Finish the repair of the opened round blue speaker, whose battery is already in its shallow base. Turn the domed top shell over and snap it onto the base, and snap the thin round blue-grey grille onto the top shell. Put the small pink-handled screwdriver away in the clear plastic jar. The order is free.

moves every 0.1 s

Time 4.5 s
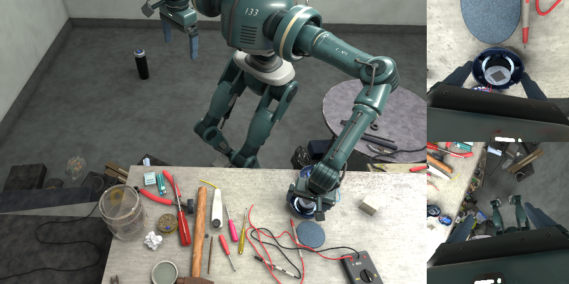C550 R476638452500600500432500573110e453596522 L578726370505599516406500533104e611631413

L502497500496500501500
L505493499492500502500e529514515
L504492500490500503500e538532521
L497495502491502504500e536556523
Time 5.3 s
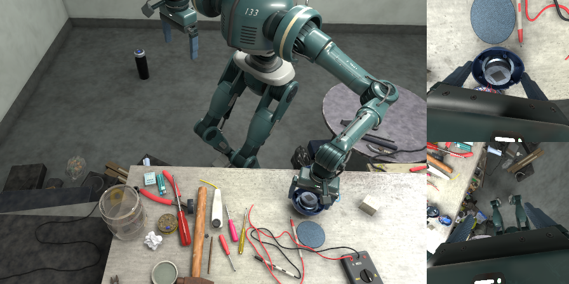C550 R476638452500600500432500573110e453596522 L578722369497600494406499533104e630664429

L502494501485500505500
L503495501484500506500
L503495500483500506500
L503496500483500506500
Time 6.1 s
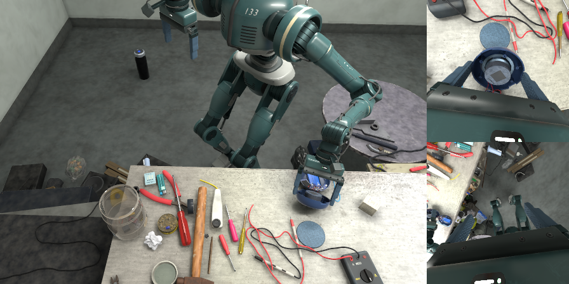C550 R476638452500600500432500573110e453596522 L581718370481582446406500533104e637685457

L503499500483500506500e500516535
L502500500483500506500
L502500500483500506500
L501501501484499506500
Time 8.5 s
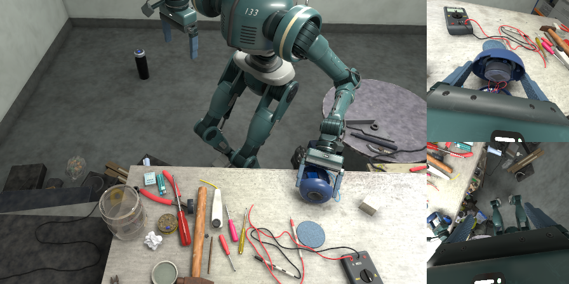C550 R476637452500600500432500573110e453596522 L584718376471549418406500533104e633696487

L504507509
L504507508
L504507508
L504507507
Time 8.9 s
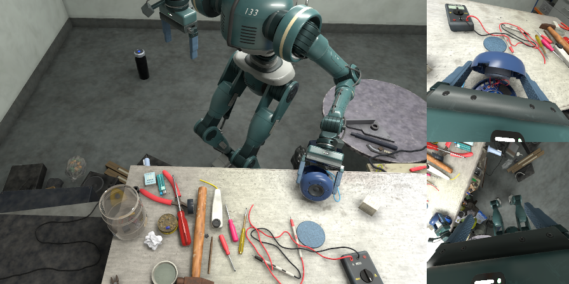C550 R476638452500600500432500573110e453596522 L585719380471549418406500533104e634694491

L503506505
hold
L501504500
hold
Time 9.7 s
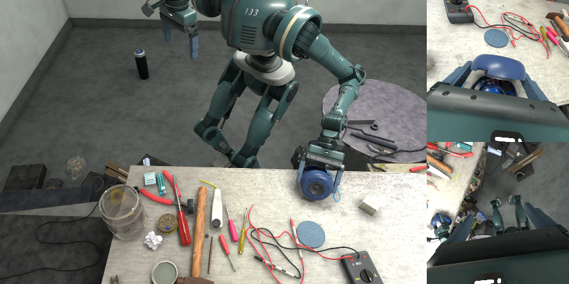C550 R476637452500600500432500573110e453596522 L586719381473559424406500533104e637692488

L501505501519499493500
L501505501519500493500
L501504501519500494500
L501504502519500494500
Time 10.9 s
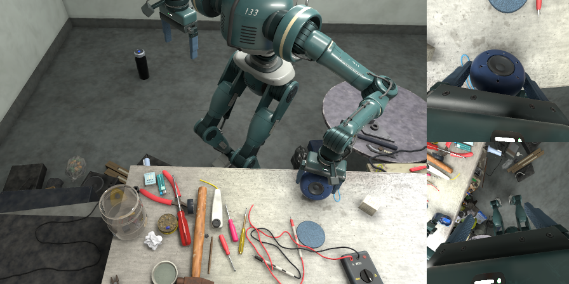C550 R476637452500600500432500573110e453596522 L587721383499600497406500533104e638670442

L501503502519500493500
L500502501518500493500
L500502501517500494500
L501502500511500496500
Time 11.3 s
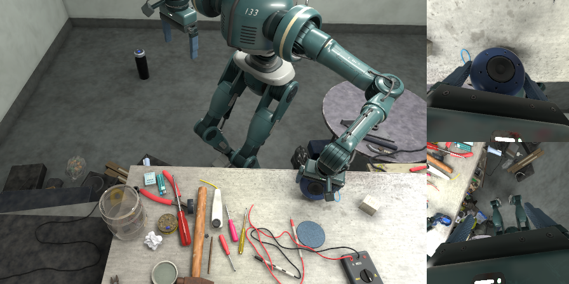C550 R476637452500600500432500573110e453596522 L587721384508597522406500533104e632658428

hold
L501502500501499500500
hold
hold
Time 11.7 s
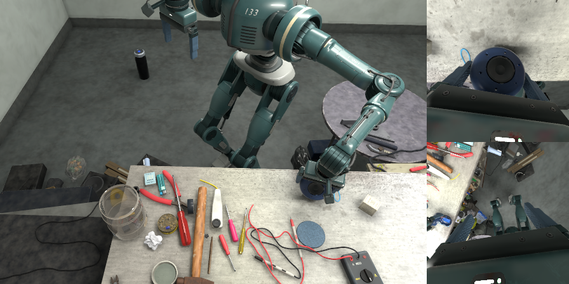C550 R476637452500600500432500573110e453596522 L587721384508597524406500533104e630655426

L501499502494500501500
L502496504488500504500e516528526
L502496506485500505500e517531532
L502498506485500505500e514528532
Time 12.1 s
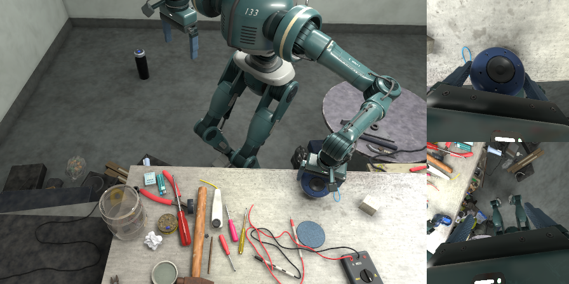C550 R476637452500600500432500573110e453596522 L588720385504599510406500533104e635665435

L502500506485500505500e513525534
L503500506485501506500
L502499507484501506500
L502498508484500505500
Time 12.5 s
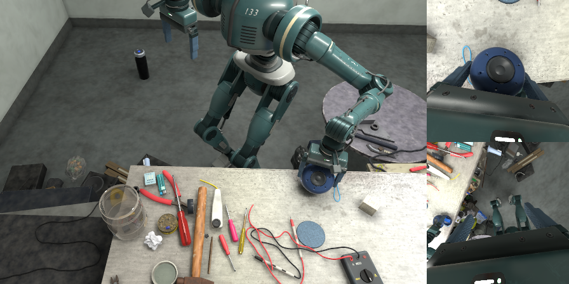C550 R476638452500600500432500573110e453596522 L589720388494598483406500533104e640675451

L502499508485500505500
L502500507485501506500
L502501506485502506500e498522543
L502502506485502506500e493526547
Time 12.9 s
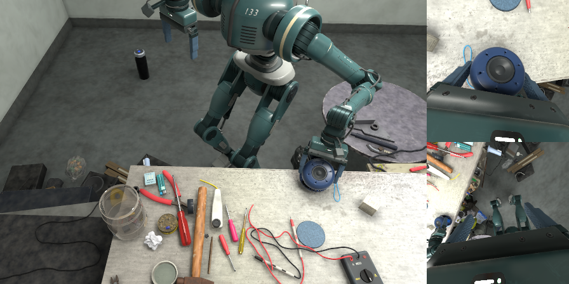C550 R476638452500600500432500573110e453596522 L590719391486591462406500535104e641684469

L502503506484501506500e490522547
L502504507484501506500e490515548
L502504507485501506500
L501504506485501506500
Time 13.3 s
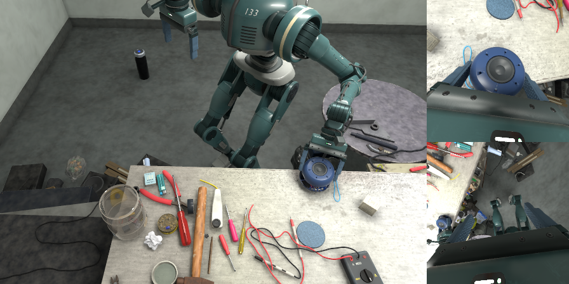C550 R476637452500600500432500573110e453596522 L590721394478580444407500536104e637691489

L501504505485501506500
L502503504486501506500
L502501502491500504500
L501500501
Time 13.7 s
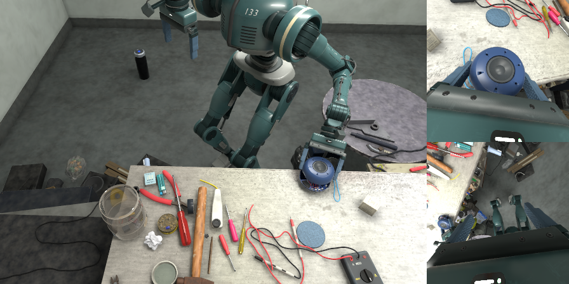C550 R476637452500600500432500573110e453596522 L591722396472566430407500537104e632693504

hold
hold
hold
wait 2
L496499495500503501500
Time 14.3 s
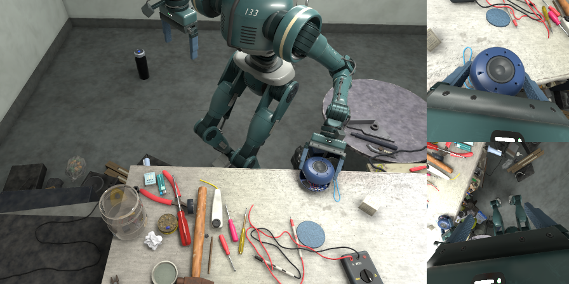C550 R476638452500600500432500573110e453596522 L591722395472566430407500538104e632693504

L493498491500505501500
L494499490501504501500
L496500491501503501500
L498500494500502501500
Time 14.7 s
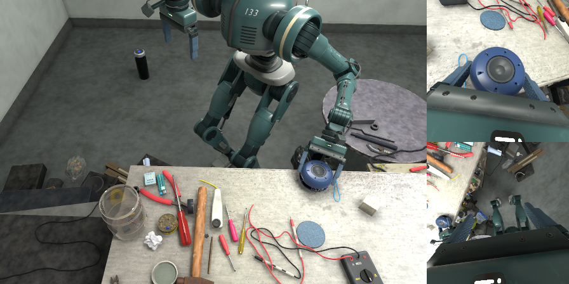C550 R476638452500600500432500573110e453596522 L589722391466566433410498543104e634692498

hold
hold
hold
L500500500500501500500
L500501500
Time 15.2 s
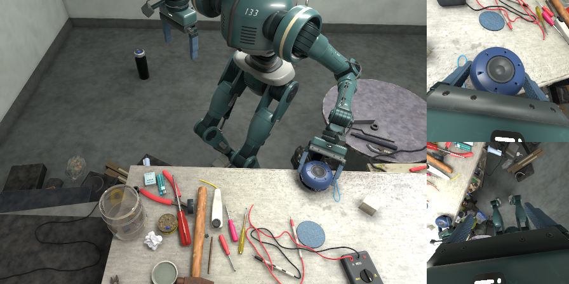C550 R476638452500600500432500573110e453596522 L588722391466566433410498544104e635692497

L500503501500501500500
L499505501500501500500
L500507501
L500500500500500500500
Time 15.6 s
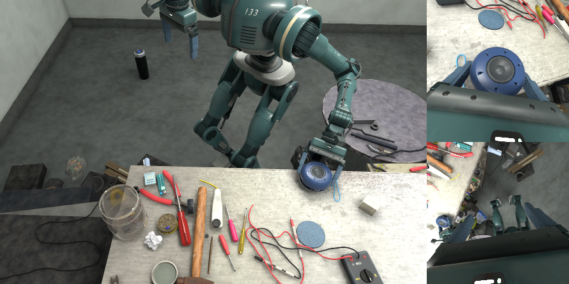C550 R476637452500600500432500573110e453596522 L588723391465565433411498545104e635692497

hold
L500496500500500500500
hold
L500499500
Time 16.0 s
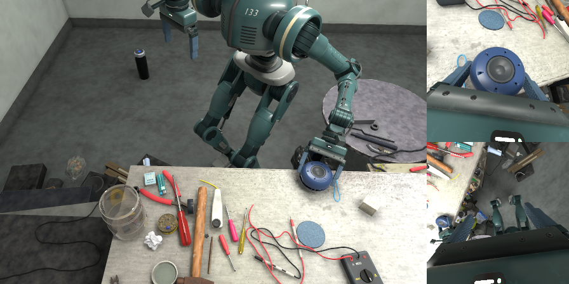C550 R476638452500600500432500573110e453596522 L588723391465566433411498545104e635692497

hold
hold
hold
L500501500
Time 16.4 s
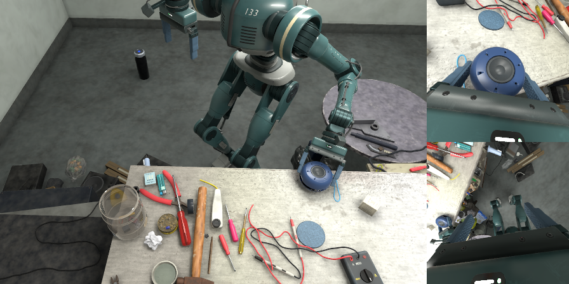C550 R476638452500600500432500573110e453596522 L588723391465566433411498545104e635692497

L500504500
L500506500
L500508501
L500508500
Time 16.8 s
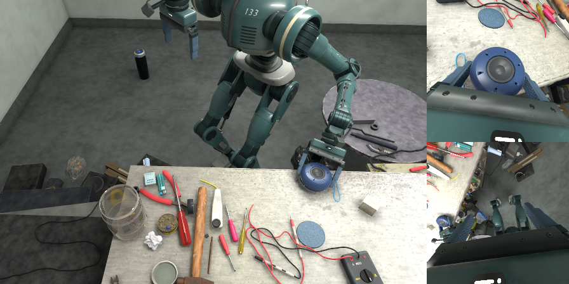C550 R476638452500600500432500573110e453596522 L588725391465565433411498545104e635692497

L500506500
L500507500
L500508500
L501506500
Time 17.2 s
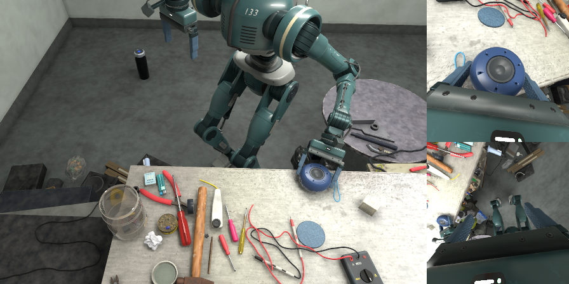C550 R476637452500600500432500573110e453596522 L588726391465565433411498545104e634692498

hold
hold
L501504500502500499510
L501502500
L500500499500500500500
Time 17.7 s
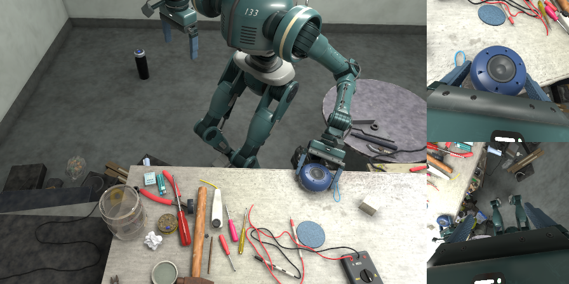C550 R476638452500600500432500573110e453596522 L588726391465566434411498545110e634692497

L500496500500500500500
L500486502505500497500e504498491
L500476500510501493500e504502475
L497471487516503488500e503507442
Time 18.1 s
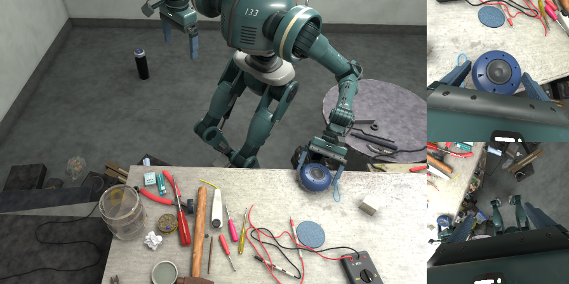C550 R476637452500600500432500573110e453596522 L588722391467570437411498545110e635692493

L494474474521505485500e498504410
L492485461523508483500e495487397
L491497455523510483500e494465399
L492503456520511485500
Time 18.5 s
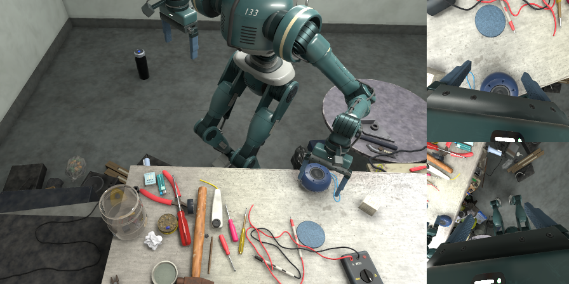C550 R476637452500600500432500573110e453596522 L586714378480591464416503554110e634687452

L492503460516511488500
L493502464512510490491
L495501472508508493500e488455463
L497501481504506497500
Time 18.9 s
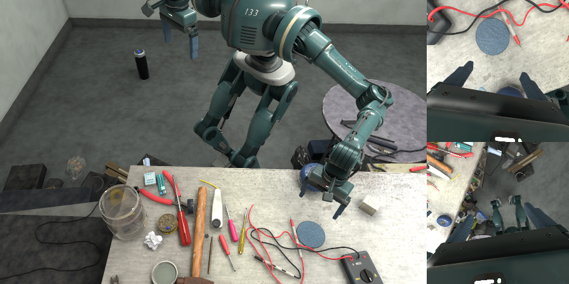C550 R476637452500600500432500573110e453596522 L582715362494599489425503566103e628666427

L498501485503505498500e490480484
L498501485503504498500e487490486
L499500484502504498500
L498500485503505499493
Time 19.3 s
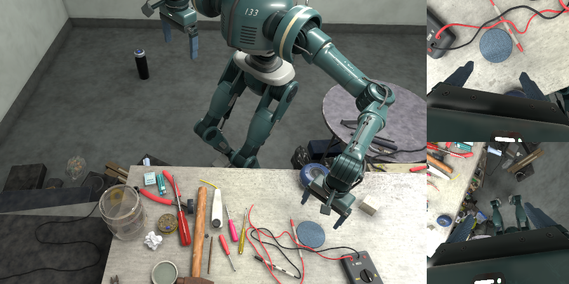C550 R476637452500600500432500573110e453596522 L582715354497600495431502572101e623661421

L496501482503506498500
L495501478503507498500
L495500483503505498500
L497499493501502499500
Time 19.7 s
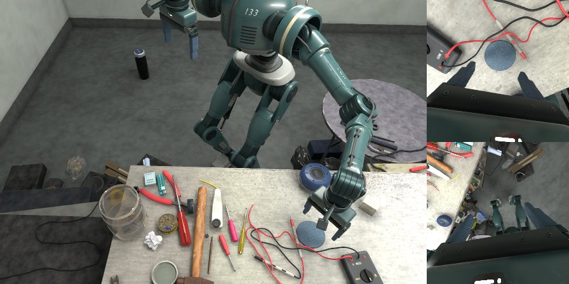C550 R476638452500600500432500573110e453596522 L580716346500600501438499578094e610667415

hold
hold
hold
hold
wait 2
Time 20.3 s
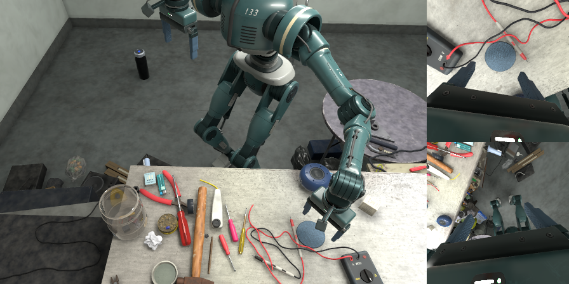C550 R476638452500600500432500573110e453596522 L579715346500600500438500578094e610667414

hold
L500508502500497500500
L501517504500494500500
L501523505500493500500
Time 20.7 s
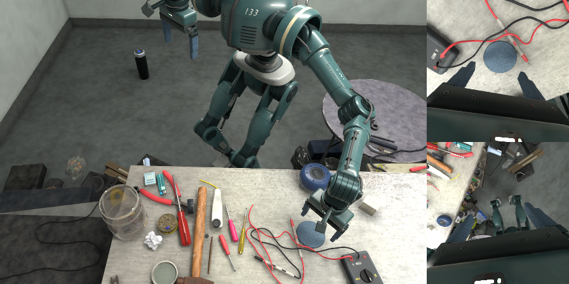C550 R476638452500600500432500573110e453596522 L580720347500600500434500575094e611668415

L501524504500494500500
L500521503500496500500
L500517501
L500509500
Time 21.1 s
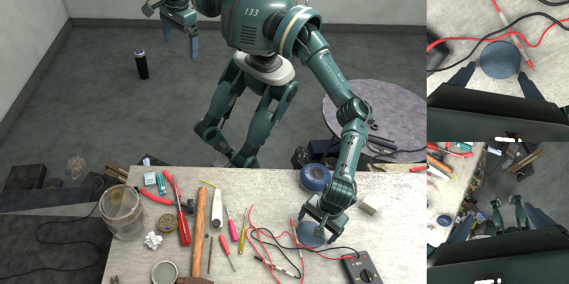C550 R476638452500600500432500573110e453596522 L580729348500600500430500572094e611671417

L500503500
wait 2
L500501500
L500502500
L500505500
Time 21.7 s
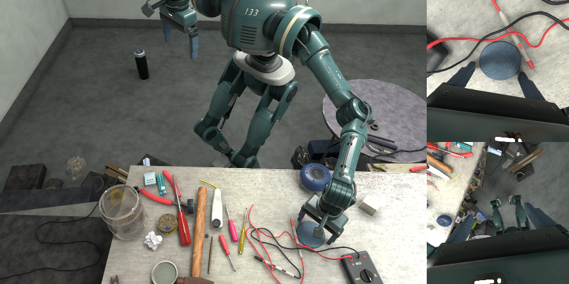C550 R476638452500600500432500573110e453596522 L580729348500600500430500572094e611672417

L500506500
L500506500
L500500500
hold
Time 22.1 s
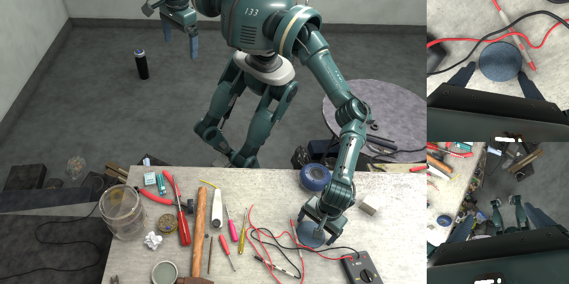C550 R476637452500600500432500573110e453596522 L580730348500600500430500572094e610672417

hold
hold
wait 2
L499500499
L495500495500500501500
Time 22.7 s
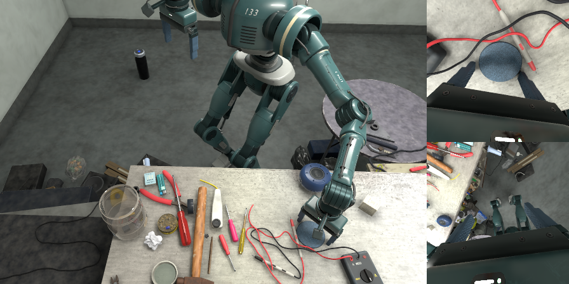C550 R476638452500600500432500573110e453596522 L580730348500600500430500572094e610672417

L491500491
L492501493
L497501497
hold
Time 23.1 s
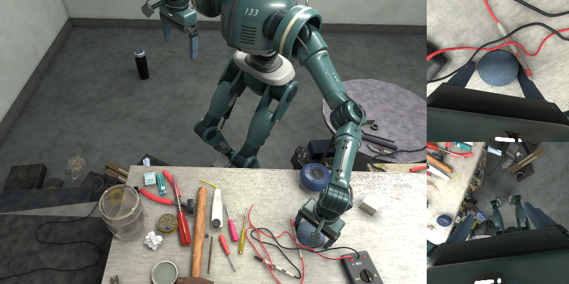C550 R476637452500600500432500573110e453596522 L577730346500600500430500571094e606673415

L500501500500500500496
hold
L500501500500501500496
L500501500500501500496
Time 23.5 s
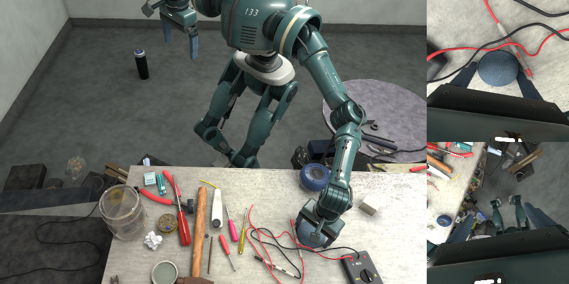C550 R476638452500600500432500573110e453596522 L577730345500600500430500571088e606673415

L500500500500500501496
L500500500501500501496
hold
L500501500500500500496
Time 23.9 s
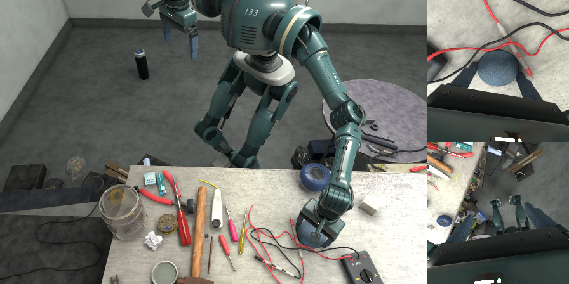C550 R476638452500600500432500573110e453596522 L577730345499600500430499572086e606673415

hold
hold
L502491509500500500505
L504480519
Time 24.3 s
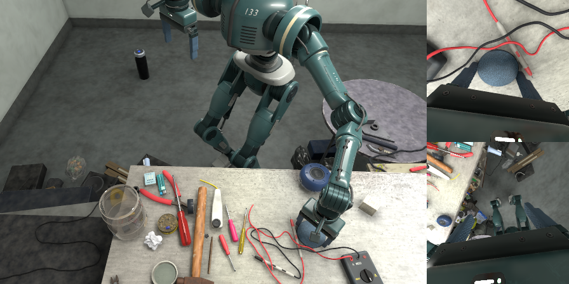C550 R476638452500600500432500573110e453596522 L577730346499600500430500572085e608672416

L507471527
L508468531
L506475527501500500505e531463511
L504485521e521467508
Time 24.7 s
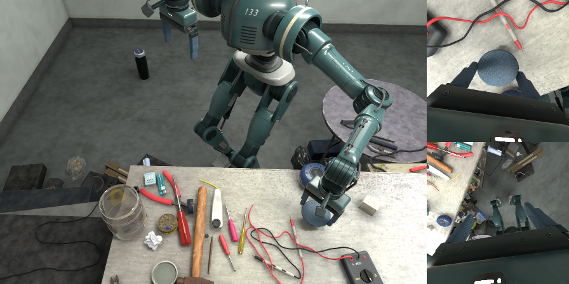C550 R476637452500600500432500573110e453596522 L581718359500600499430500572086e623660421

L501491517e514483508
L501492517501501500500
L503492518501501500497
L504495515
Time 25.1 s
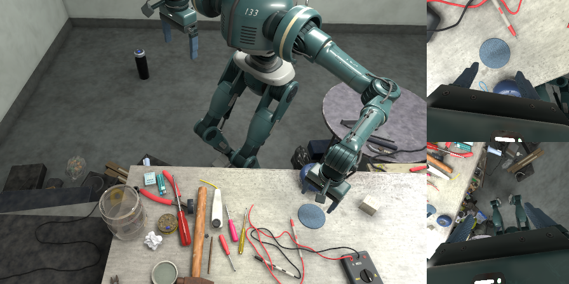C550 R476638452500600500432500573110e453596522 L582714365500600500430500572081e628659425

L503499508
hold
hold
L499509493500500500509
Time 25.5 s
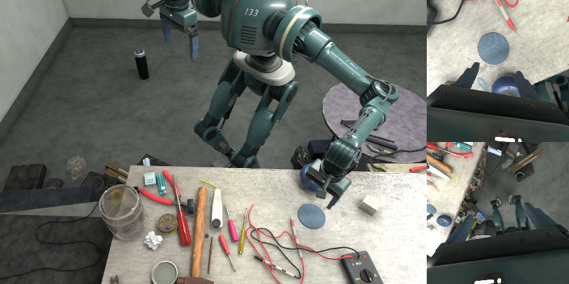C550 R476638452500600500432500573110e453596522 L583713368500600501430499572078e629662427

L498518487500500500518
L498525484499499500500
L500528484499499500500e489501490
L500527490e491514496
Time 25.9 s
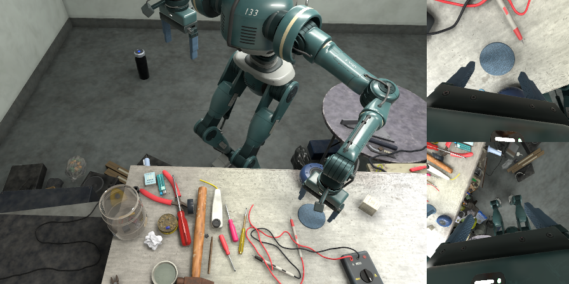C550 R476638452500600500432500573110e453596522 L582722363500600500430500571096e626659423

L499522496e494515499
L500513500
hold
hold
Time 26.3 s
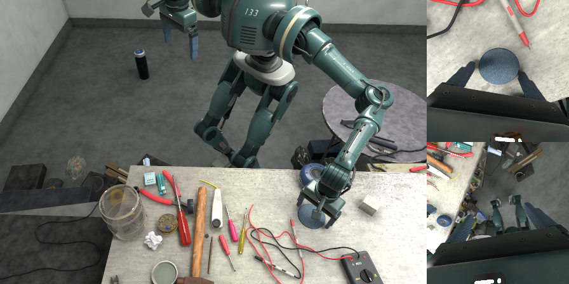C550 R476638452500600500432500573110e453596522 L582730361500600500430500572096e624663422

hold
L500501500
L500503500
L500504500
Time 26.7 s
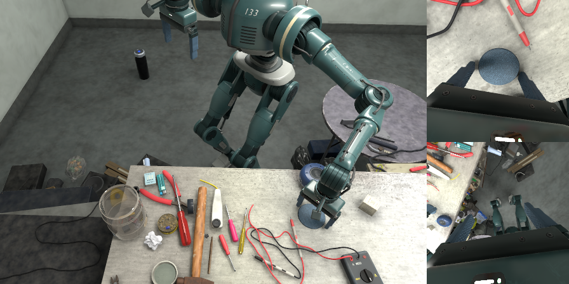C550 R476638452500600500432500573110e453596522 L582730361500600500430500572096e624663422

L500505500
L500506500
L500500500
hold
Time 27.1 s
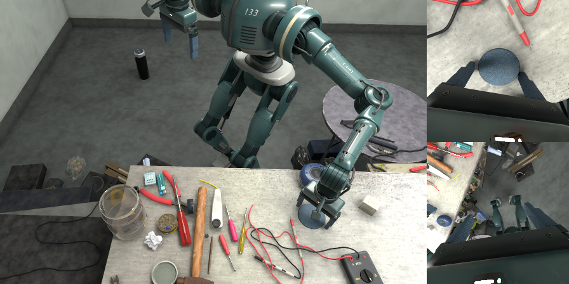C550 R476637452500600500432500573110e453596522 L582731361500600500430500572096e624664422

hold
hold
hold
hold
L500500500500500500495
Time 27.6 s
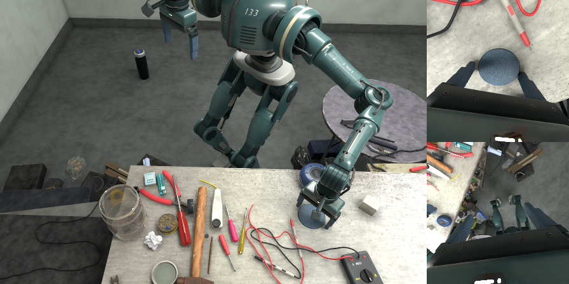C550 R476638452500600500432500573110e453596522 L582731361500600500430500572096e624663422

L499501499
L499501499501500500495
L500501500500500500495
L500501500500500500495
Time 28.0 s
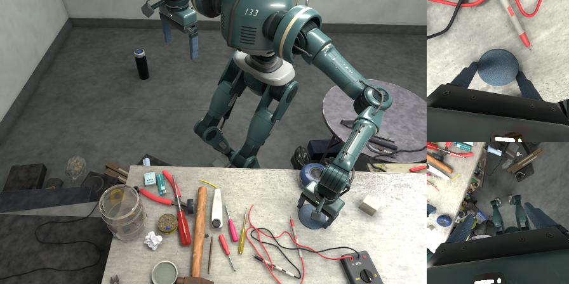C550 R476638452500600500432500573110e453596522 L582731361500600500430500571086e623664422

hold
L500501500500500501495
hold
hold
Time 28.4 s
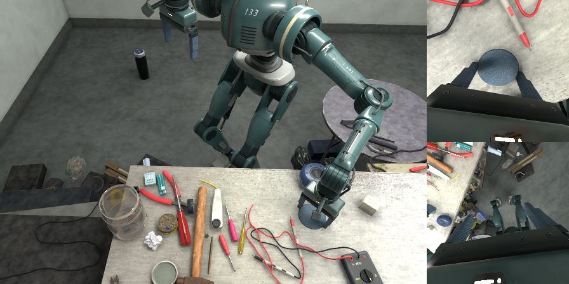C550 R476638452500600500432500573110e453596522 L582730361499600500430500571085e624664422

L500487501
L500472503
L500464508500500500505e509483503
L501464513e510496508
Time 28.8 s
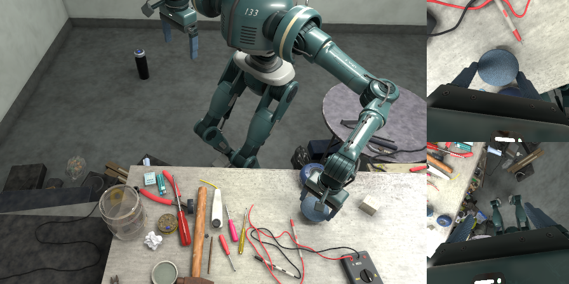C550 R476637452500600500432500573110e453596522 L582719363499600500430499571085e626658423

L504474523501501500500e512514515
L508488536e515533526
L512498546e516540535
L513502549e517531538
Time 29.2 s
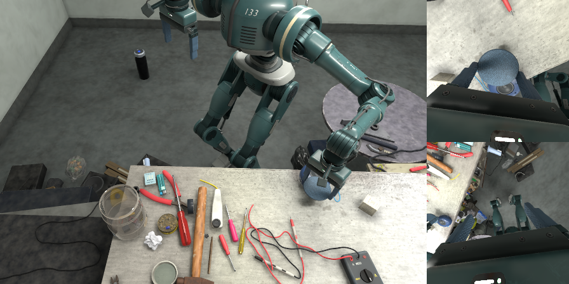C550 R476637452500600500432500573110e453596522 L586714379499600500430499571085e633670434

L511503544e518513534
L508503535e515505527
L505502524
L502501511
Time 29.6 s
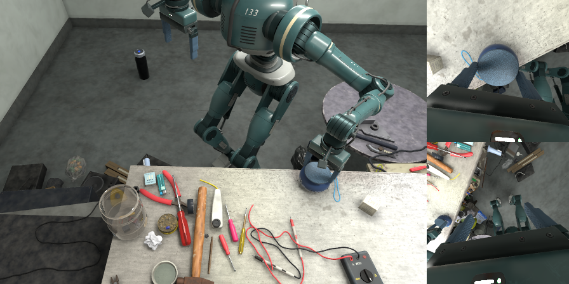C550 R476638452500600500432500573110e453596522 L589714392499600500430499571085e639674446

hold
hold
hold
L500500500
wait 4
L500501500
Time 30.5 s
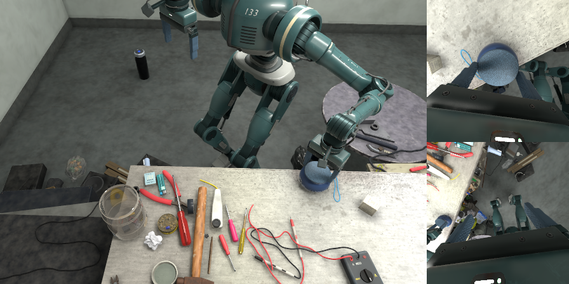C550 R476638452500600500432500573110e453596522 L589714393499600500430499571085e639674447

L501503501
L502505502
L502505502
L501505501
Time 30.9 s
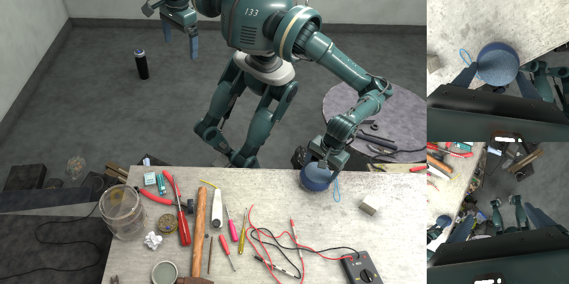C550 R476638452500600500432500573110e453596522 L590716393499600500430499571085e639675448

L500506500
L500500500
hold
hold
